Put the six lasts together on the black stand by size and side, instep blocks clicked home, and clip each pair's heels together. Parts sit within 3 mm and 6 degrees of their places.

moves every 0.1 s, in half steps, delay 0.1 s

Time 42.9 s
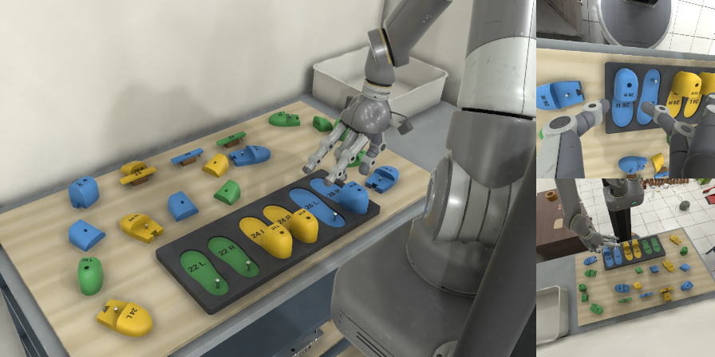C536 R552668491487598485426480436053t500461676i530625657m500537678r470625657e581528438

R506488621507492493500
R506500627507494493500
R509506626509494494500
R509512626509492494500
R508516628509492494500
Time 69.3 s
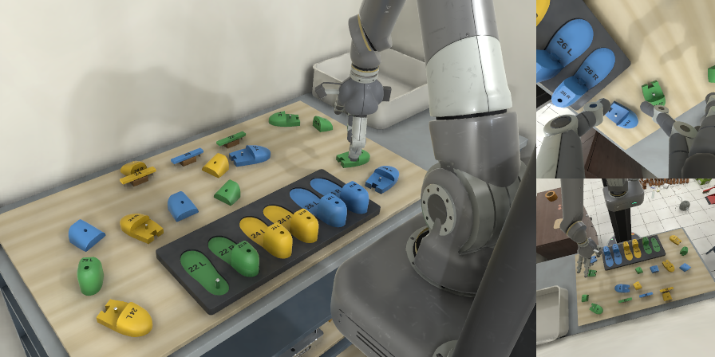C536 R555668516500600504499496600050t500462676i530625656m500536678r470625657e556531441

R527534581496456499500
R520534557498468500500
R512526531500480500500
R504512513
hold
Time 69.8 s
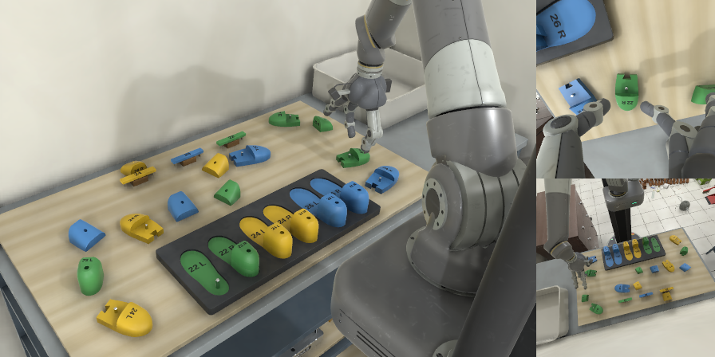C536 R562677535500600499463501593050t500462676i530625656m500536678r470625657e562546458

hold
hold
R500524498t500494500m500506500
R498548498
R498552498
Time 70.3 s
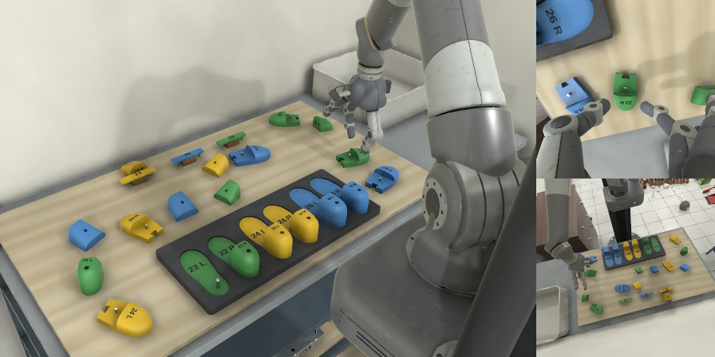C536 R562679535500600500463500593052t500461676i530625656m500536678r470625657e562547459

R500538500
R500520500
hold
R500500500
hold
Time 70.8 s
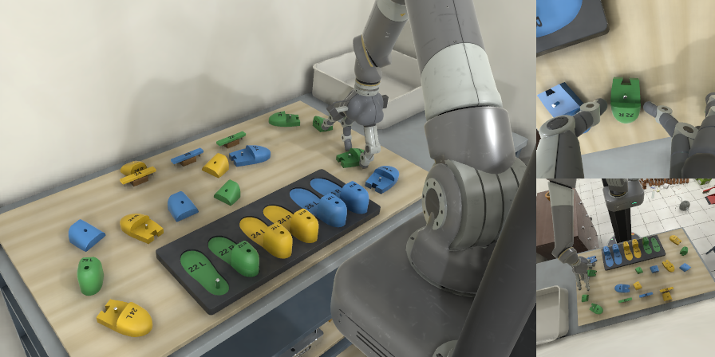C536 R561688535500600500463500593061t500457676i530625656m500541678r470625657e562551463

Rt500504500m500496500
Rt500512500m500488500
Rm500488500
Rt500512500m500488500
Rt500504499i500499502m500491498r500499501
Rt500516495i500496504m500472490r500496504
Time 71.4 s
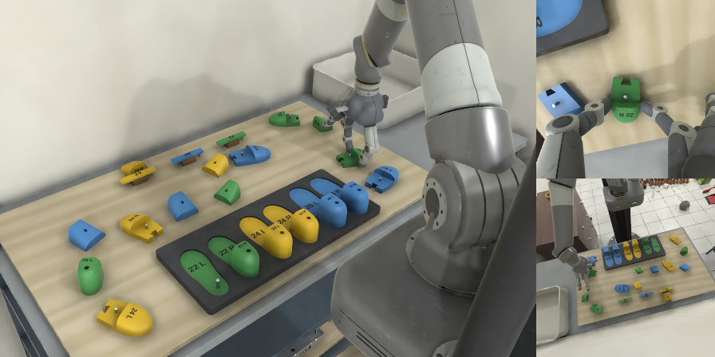C536 R562687535500600500463500593047t500464676i530625656m500534679r470625657e562551462

Rt500528489i500493506m500455479r500492507
Rt500532487i500493506m500452476r500491508
R500496500t500534487i500492506m500450476r500492507
R498474498i500492506r500491506
R494448491500496500500i500492506r500493505
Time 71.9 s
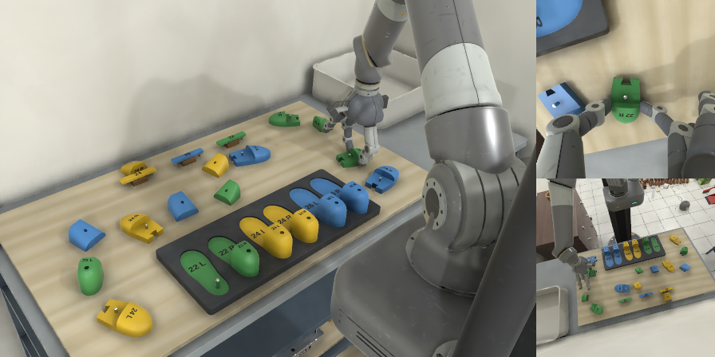C536 R562687535500600500463500593043t500466675i530617663m500532678r470616664e562551462

R469436468500480500500i500492505r500495503
R444440441500464500500i500492505
R429450421500452500500i500492505
R423458412498448500500i500492505
R419466409498446500500i500492504r500505497
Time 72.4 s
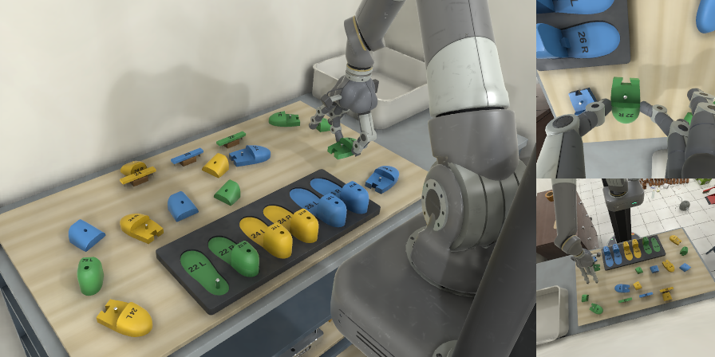C536 R551673524500600501442499581043t500466676i530605671m500532678r470603674e560538450

R417472411498444500500
R418476409498444500500
R418478409498446500500i500497501
R418480409498446500500
R416482409500444500500
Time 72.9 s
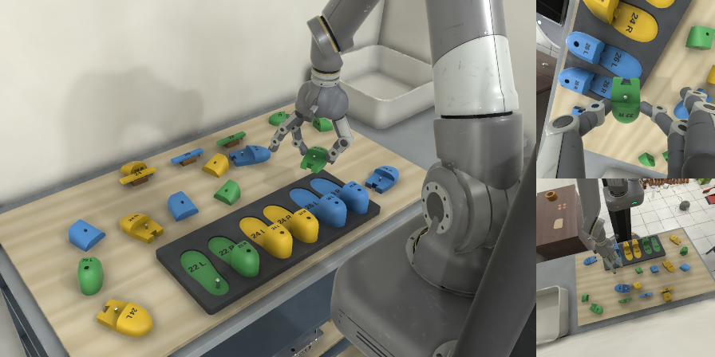C536 R529665498500600501409500541043t500466676i530597675m500532678r470607671e556526434

R416484409500446500500
R418486409498446500500
R418490409498444500500
R418494409498444500500
R418496407498446502500
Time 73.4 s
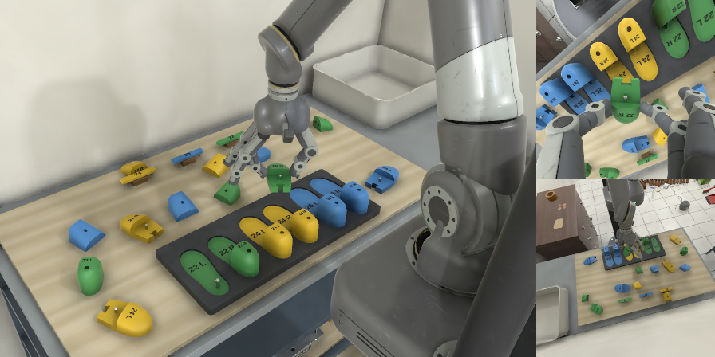C536 R506661473500600501401500489043t500466676i530595676m500532678r470607671e552521422

R418502409498446502500
R418514409500446500500
R424528416500450500500
R450552444498466502500
R478572476498486502500
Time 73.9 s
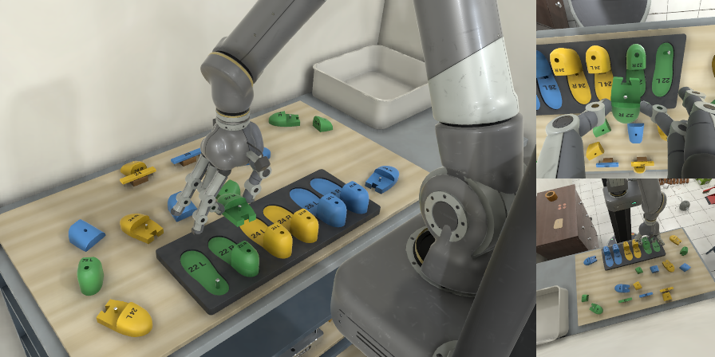C536 R484664448501600501419501441043t500466676i530595676m500532678r470607671e544522418

R497570495
R500554500500500502500
R502528500
hold
hold
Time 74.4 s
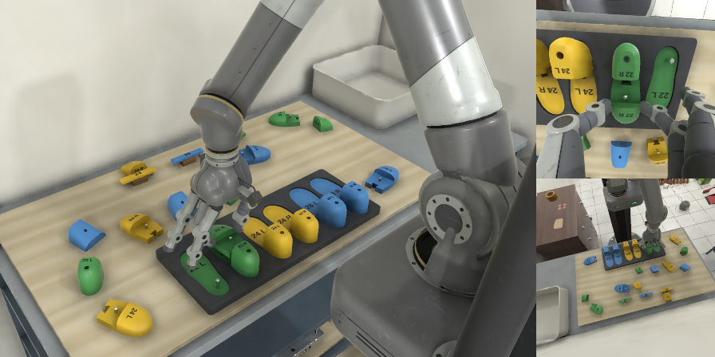C536 R482679445500600500424500436043t500466676i530595676m500532678r470608671e535529426

hold
R500500500
R502502498
R505504495498498498500
R503506496
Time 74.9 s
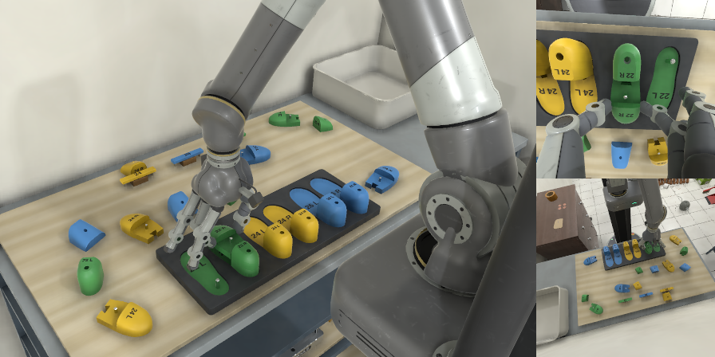C536 R482680444500600500423500436043t500466676i530595676m500532678r470608671e535529426

R500508498
R500510500
R500510500
R500510500
R500510500
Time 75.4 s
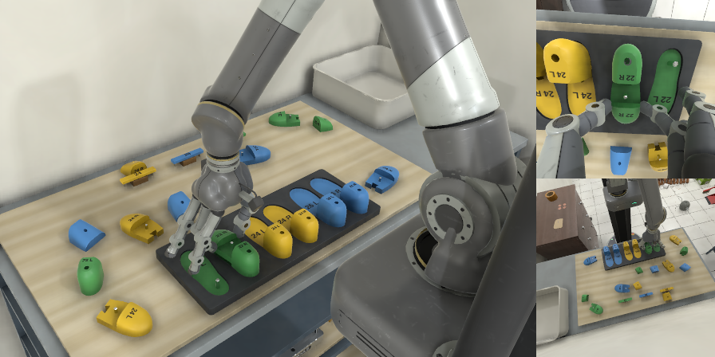C536 R482682444501600499424500435043t500466676i530595676m500532678r470608671e533530427

R502508500
R502508500
hold
R500502500
hold
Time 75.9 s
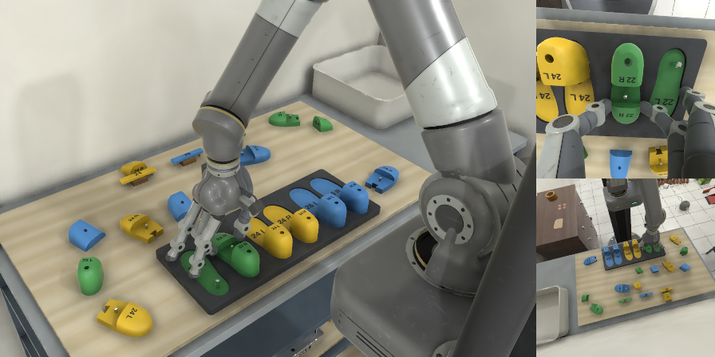C536 R482684444501600499424500435043t500466676i530595676m500532678r470608671e532531428

hold
Rt500517495m500473491
Rt500499500m500499500
Rt500498500m500501500
Rt500498500m500502500
Rt500497500m500503500
Rt500497500m500503500
hold
Ri500510495r500506496
Ri500517491r500507495
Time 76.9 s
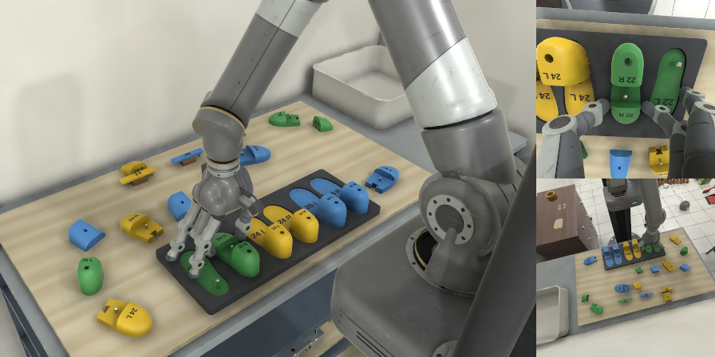C536 R482684444501600499424500435053t500461676i530595676m500537678r470608671e532531428

Ri500517490r500513490
Ri500516489
Ri500514490r500509493
Ri500511492
R500486500i500507495r500505496
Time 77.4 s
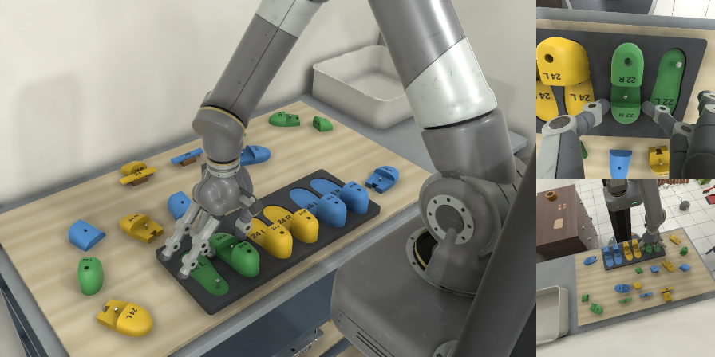C536 R482684444501600499424500435054t500460676i530620661m500538678r470621661e532531428

R500460500
R485440495500504498500
R456434484502510498500i500501499r500502498
R422446473502518498500
R397466466503524496500
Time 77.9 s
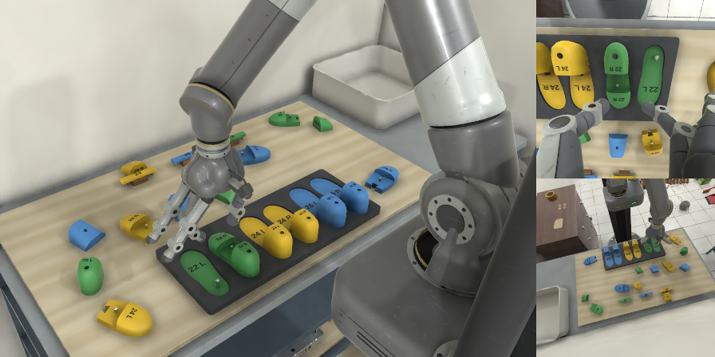C536 R476671442501600501421501439054t500460676i530624657m500538678r470623659e536527422

R385486462501528494500
R380496459501530496500
R380502459503528496500
R381504461503528496500
R385508462502528498500
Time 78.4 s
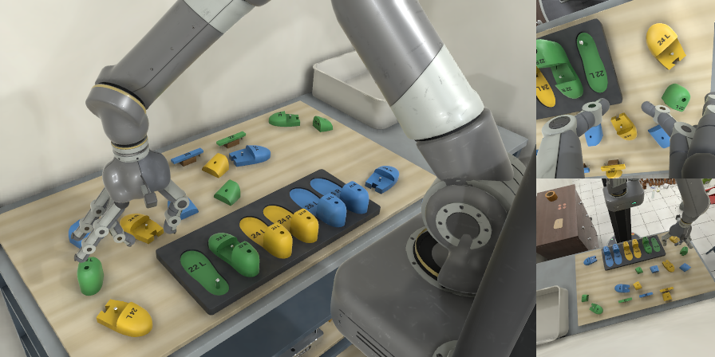C536 R444669431506600501407506463054t500460676i530624657m500538678r470623659e517535418

R393510465502526498500
R412510469502520498500
R433508477502516500500
R458504486500510502500
hold
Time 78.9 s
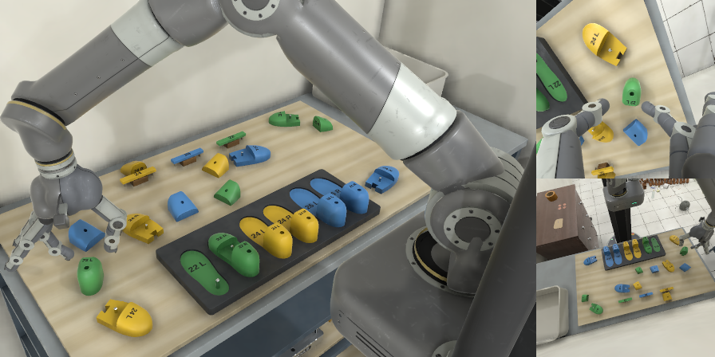C536 R420671422509600502402509483054t500460676i530624657m500538678r470623659e499550412

R498500502
hold
hold
R502522500500502500500
R502544500500504500500
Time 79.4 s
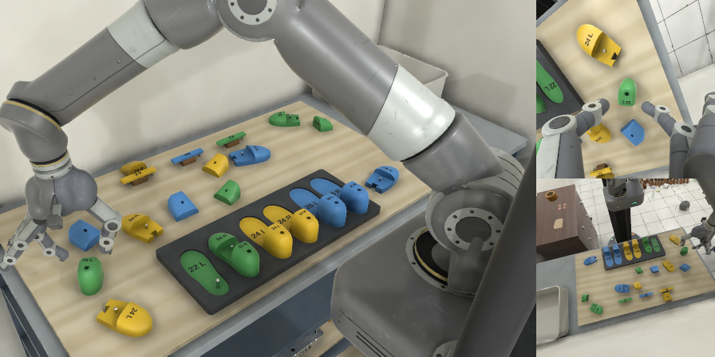C536 R419671422508600501402508484054t500460676i530624657m500538678r470623659e498552412

R502552500
R500546500500502500500
R500538500
R500530500
R500516500
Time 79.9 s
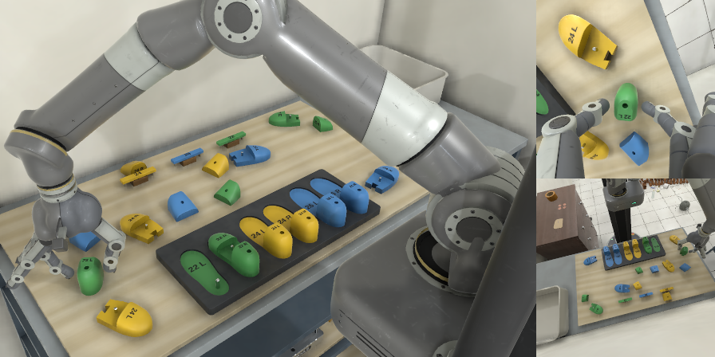C536 R419684422509600501401509486054t500460676i530624657m500538678r470623659e494558413

hold
hold
Rt500504500m500496500r500502498
Rt500512500m500488500
Rm500488500
Rt500512500m500488500
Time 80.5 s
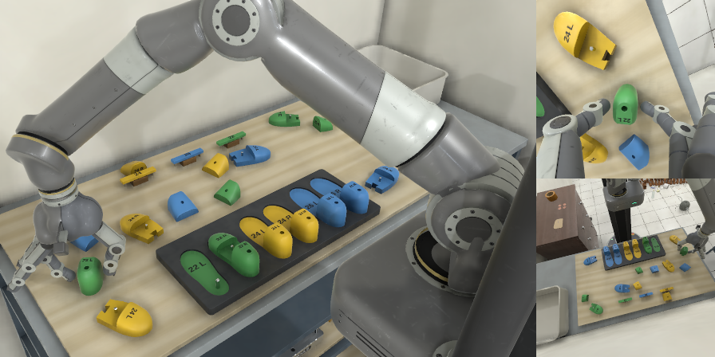C536 R419685422509600501401509486047t500463676i530624657m500534678r470622659e493559413

Rt500503499m500493498r500502498
Rt500513495i500495505m500477491r500499500
Rt500523491i500493506m500462482r500496503
Rt500527489i500493506m500459480r500493505
R500494500t500529489i500492506m500458480r500494504
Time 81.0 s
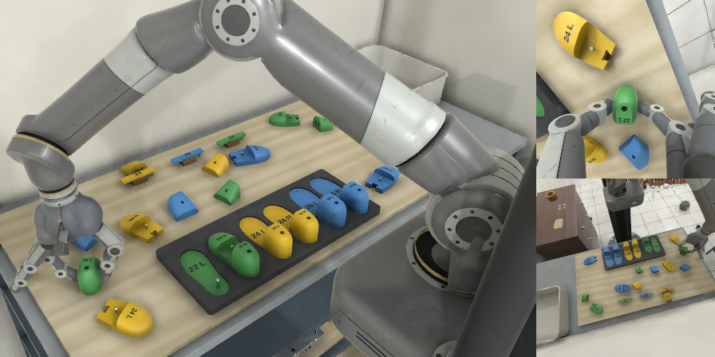C536 R419685422509600501401509486035t500469675i530620661m500528678r470616665e493559413

R502476500t500528489i500492506r500496503
R506454499500498500500i500492506r500499500
R531440498500492500500i500492505r500501499
R562440497500484500500i500492505
R590452499500476500500
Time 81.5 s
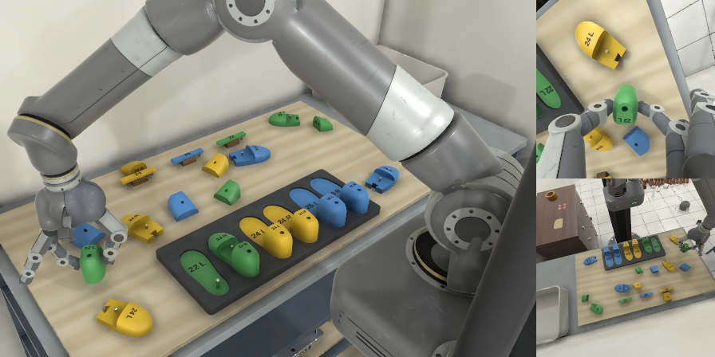C536 R424675422509600501402509481035t500470675i530608670m500528678r470604673e497552413

R605468495500472500500i500493504r500504497
R613482495500470498500
R615490495500468498500
R617498494500468498500
R615504495500470498500i500498501
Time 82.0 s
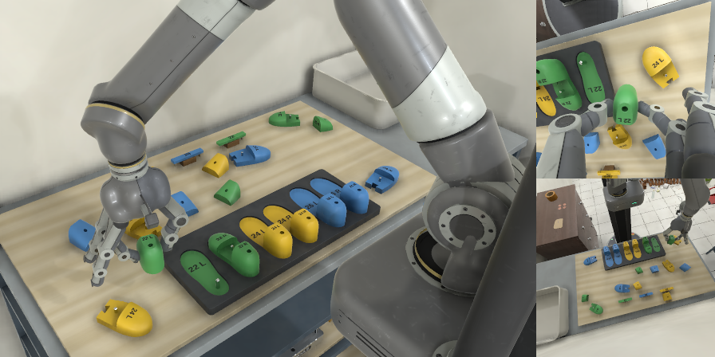C536 R453669421507600504411508455035t500470675i530600674m500528678r470602674e517533412

R603510495498472498500
R590516497498476498500
R566522496500484498500
R541522498500490498500
R519516497
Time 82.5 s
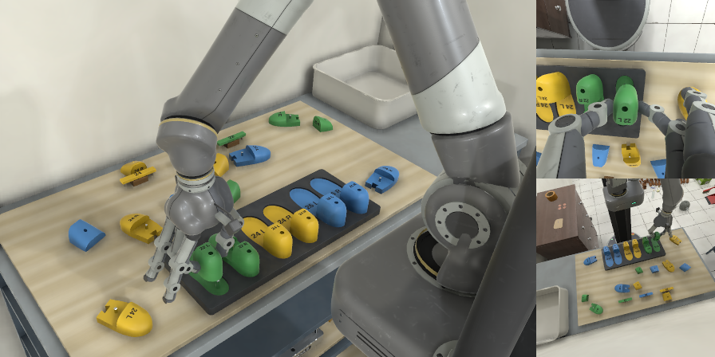C536 R477673420506600506423508437035t500470675i530599675m500528678r470602674e530524410

hold
hold
R500498500
hold
R502504500498500500500
R504508501496500501500
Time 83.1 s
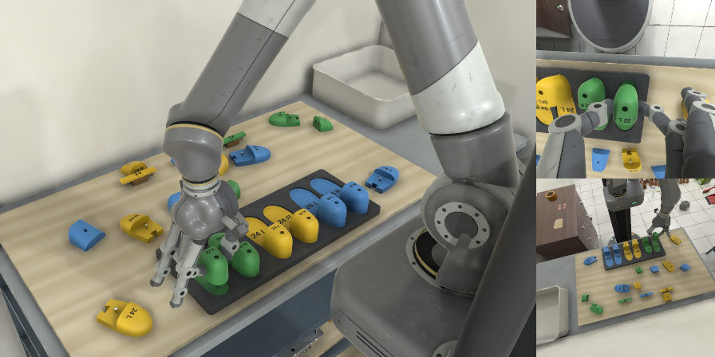C536 R479675420507600505424509436035t500470675i530599675m500528678r470602674e530525410

R502510502
R502510502
R500510500
R500510498
R500510500
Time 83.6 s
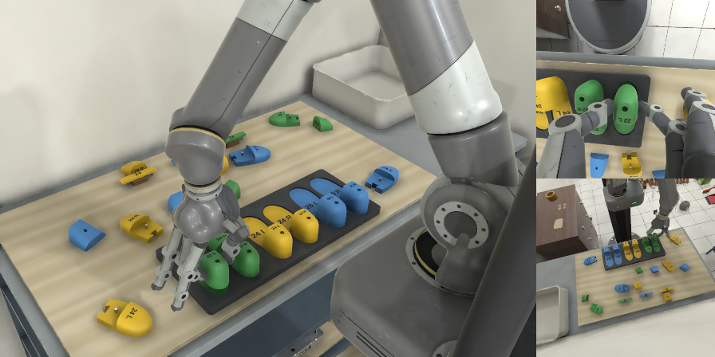C536 R479677420506600504424507436035t500470675i530599675m500528678r470602674e529526412

R500510500
R500510500
R502510500
R500510500
R500510500
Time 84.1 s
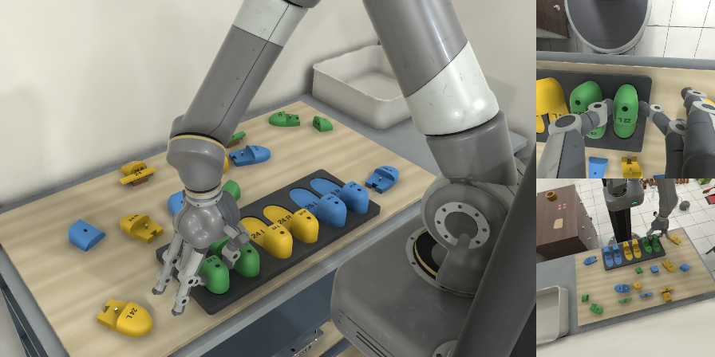C536 R479680420506600504424507436035t500470675i530599675m500528678r470602674e527527413

R500506500
hold
hold
R500500500t500516495i500499500m500475491r500504498
Rt500501500i500499500m500497500r500501500
Rt500499500i500501500m500501500
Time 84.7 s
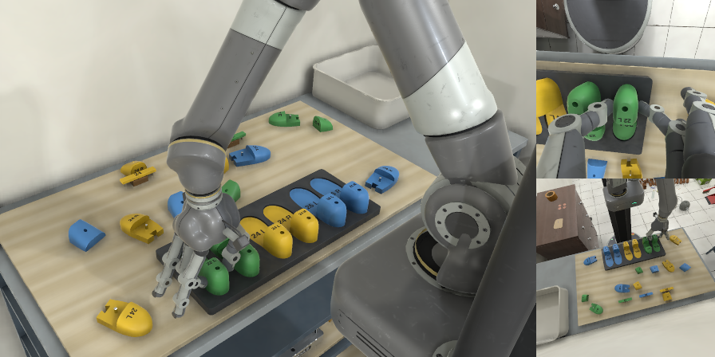C536 R479682420506600504424507436035t500470675i530598675m500528678r470603674e525528413

Rt500497500i500501500m500502500
Rt500497500m500503500
hold
Rt500498500i500504497m500502500r500506497
Rt500499500i500512492r500512492
Ri500515490r500517488
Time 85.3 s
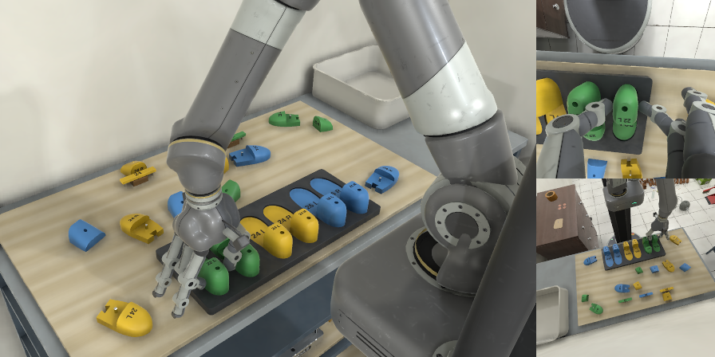C536 R479682420506600504424507436044t500466675i530600674m500532678r470603674e525528413

Ri500516489r500512491
Ri500513491r500511492
Ri500510493r500509493
Ri500507494
R502490500r500504496
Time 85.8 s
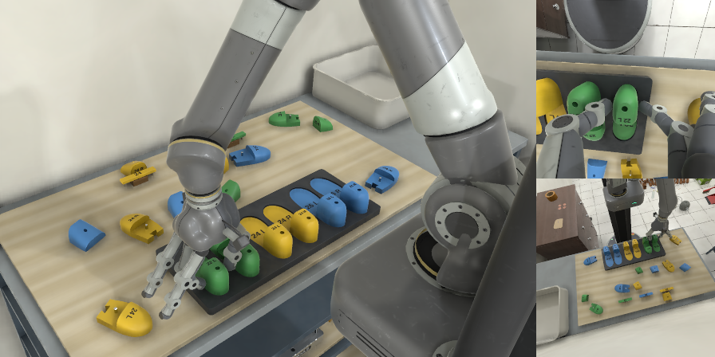C536 R479682420506600504424507436044t500465675i530622659m500533678r470622659e525528413

R502466500
R496442497i500505496r500503497
R487424493500496500500i500505496
R465434481498486502500
R432468463497470504500i500503497
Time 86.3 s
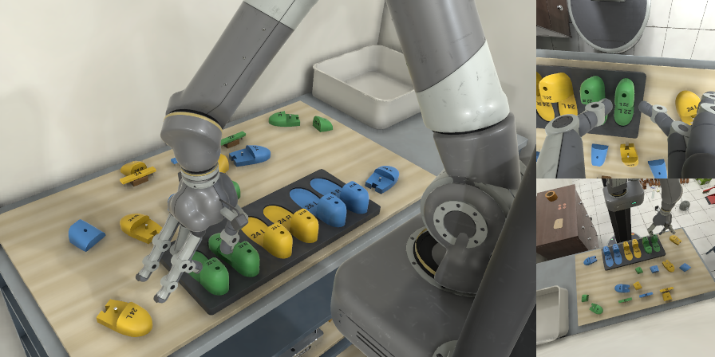C536 R477668419505600504426507434044t500465675i530623659m500533678r470621660e533523410

R405504452497460504500r500505496
R398526448495460503500
R406534450495460503500r500503497
R415538453497462504500
R428536460497470504500
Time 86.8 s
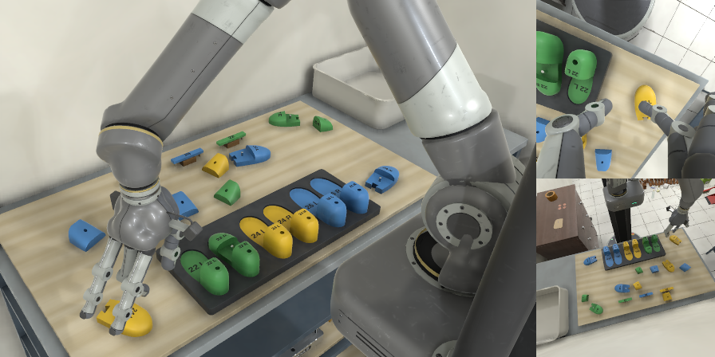C536 R452671406502600502454503411044t500465675i530625657m500533678r470625656e521530412

R443530469497478504500
R465518481497484504500
R485508493
hold
hold
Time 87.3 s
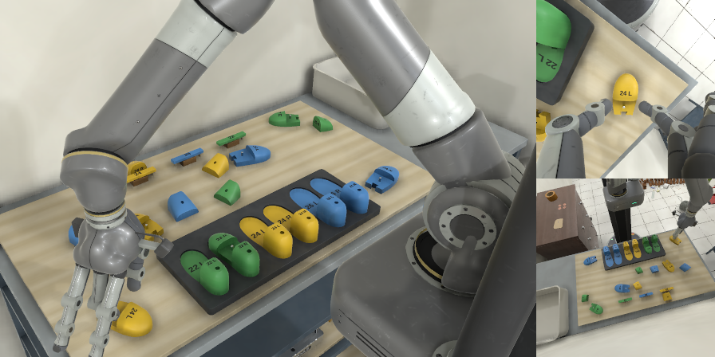C536 R442677399501600500468500405044t500465675i530625657m500533678r470625656e510539413

hold
Rt500492501m500507500
Rt500489501m500511500
Rt500490500
hold
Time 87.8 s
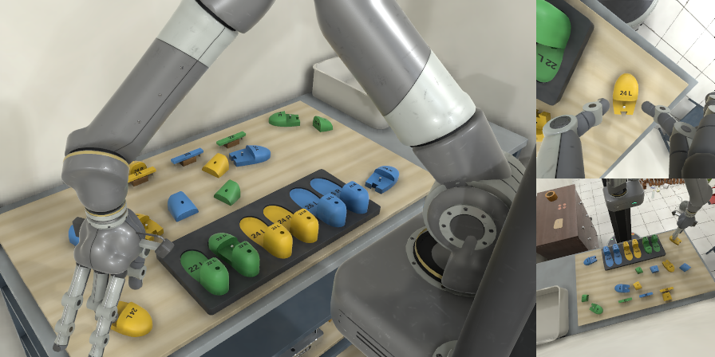C536 R442677400500600500468500405058t500459676i530625657m500540678r470625656e511538413

hold
hold
R502510500
R502534500
R502550500
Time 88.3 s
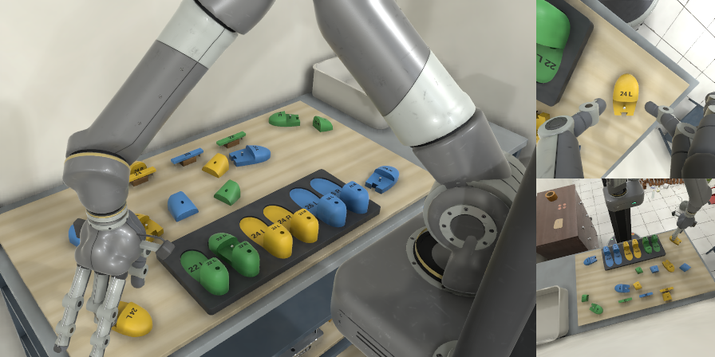C536 R442679400500600500468500405066t500455676i530625657m500543678r470625656e510539413

R500548500
R500532500
R500514500
hold
hold
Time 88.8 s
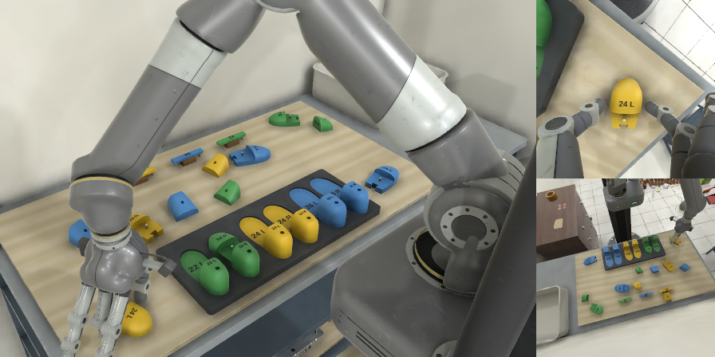C536 R442688400500600500468500405066t500455676i530625657m500543678r470625656e505544414

Rt500503500m500496500
Rt500512500m500488500
Rm500488500
Rt500512500m500487500
Rt500503499i500499501m500493498r500499501
Rt500515496i500494505m500473491r500494505
Rt500527490i500493506m500456480r500493506
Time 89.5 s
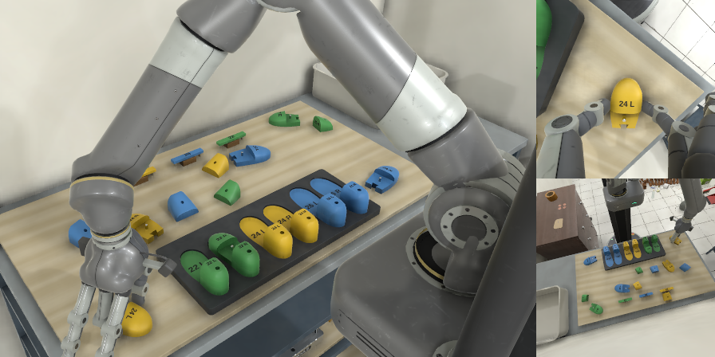C536 R442688400500600500468500405050t500463676i530625657m500536679r470625656e505544414

Rt500533488i500492506m500452477r500493506
R500496500t500535487i500492506m500451477r500492506
R502476502500502500500t500534488i500492506r500492506
R505452505500508500500i500492505r500492506
R519440520500534500500i500492505r500492505
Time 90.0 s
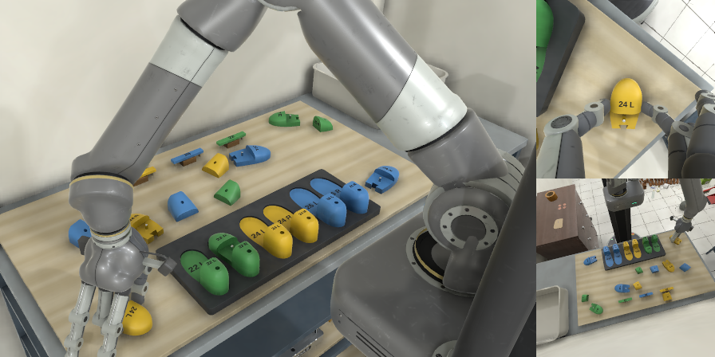C536 R442686400500600500467500406046t500464675i530614666m500534678r470614665e506543414

R534440537500564500500i500492505r500492505
R546448549500584500500i500492505r500492505
R551460552498592500500i500492505r500492505
R551468552498594500500i500492504r500493504
R551474554500596498500
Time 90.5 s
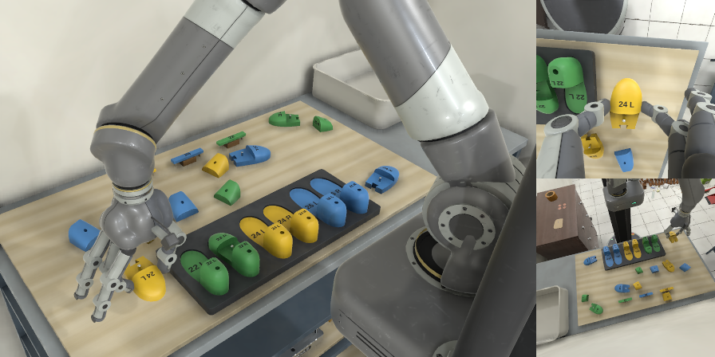C536 R451671410499600500419499441046t500464675i530602673m500534678r470603673e520531411

R551476554500596498500
R551478552500594498500i500497501r500498500
R551480554500596498500
R551482554500596500500r500498501
R551484554500594500500r500498501
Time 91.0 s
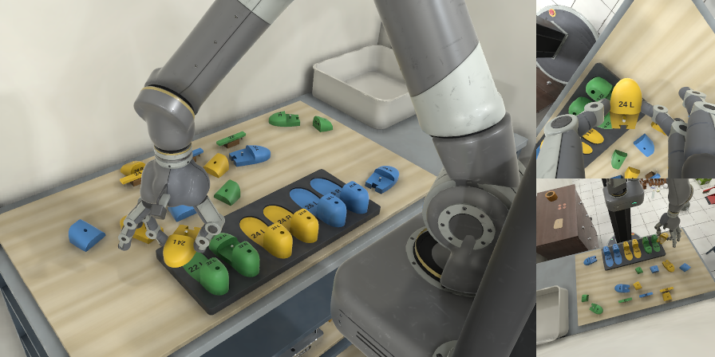C536 R465665425500600500404500529046t500464675i530595676m500534678r470597675e530524407

R551486554500594500500
R551488554500596498500
R551490552500596498500
R551494554500594500500
R551496554500594500500
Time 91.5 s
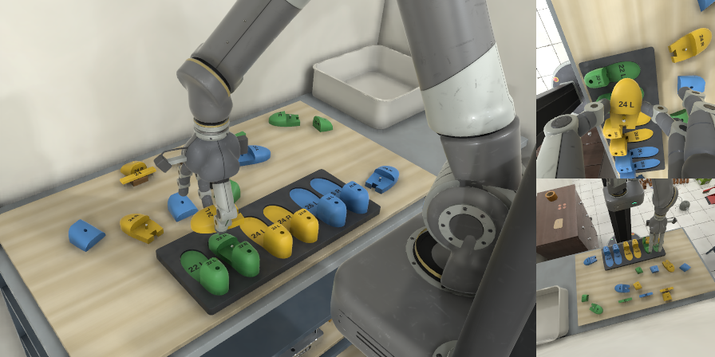C536 R479661440500600500465500594046t500464675i530595676m500534678r470595676e537520405

R551498554500596500500
R551502554500596500500
R551512554500594498500
R548526550500590498500
R532550535502562500500
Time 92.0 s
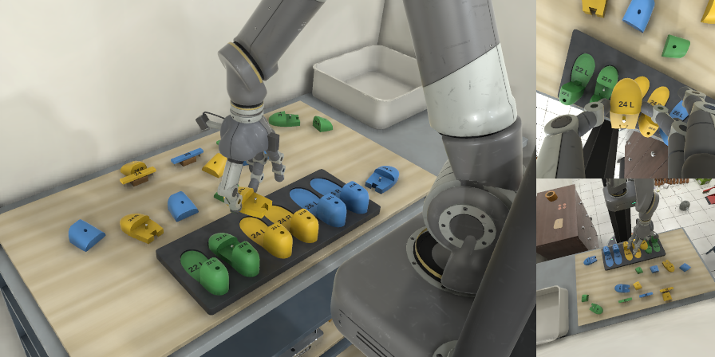C536 R493662455499600499553501585046t500464675i530595676m500534678r470595676e538520406

R515572517502528500500
R505570505500510498500
R502556500
R500530498
hold
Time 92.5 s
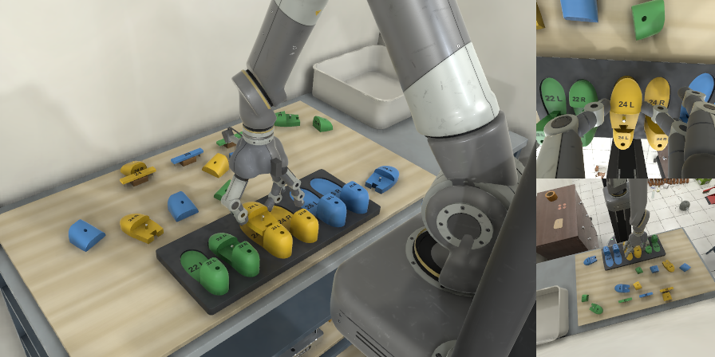C536 R497678460500600499577500564046t500464675i530595676m500534678r470595676e528527415

hold
hold
hold
R502500500
R505502497502498500500
R503506496
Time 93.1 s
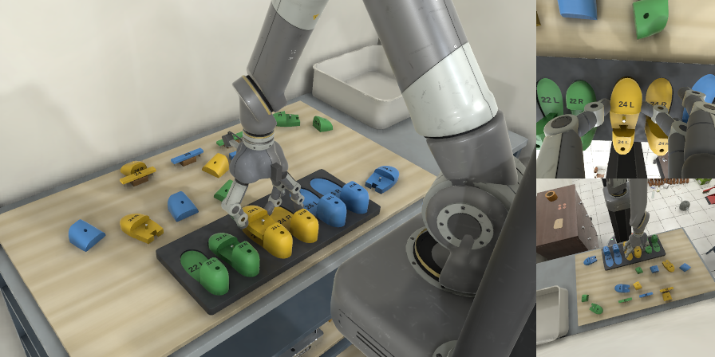C536 R498679460500600500577500564046t500464675i530595676m500534678r470595676e528528415

R500508498
R500508500
R502508500
R500510500
R500510500
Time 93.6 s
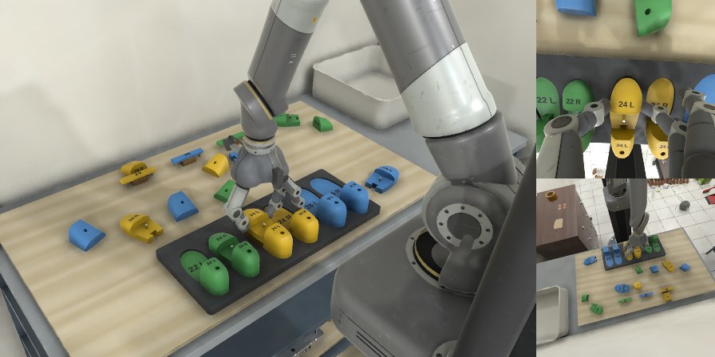C536 R498682460500600501576500565046t500464675i530595676m500534678r470595676e527528416

R500510500
R500508500
R500506500
hold
hold
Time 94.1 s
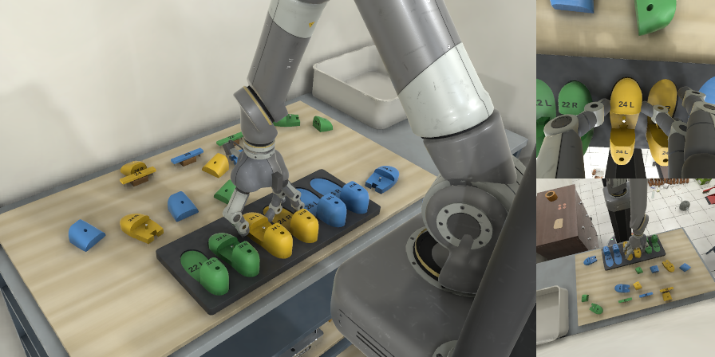C536 R498684460500600501576500565046t500464675i530595676m500534678r470595676e525530417

hold
R500500500t500519495m500471491
Rt500502500m500497500
Rt500499500m500501500
Rt500497500m500502500
Rt500497500m500503500
Rt500497500
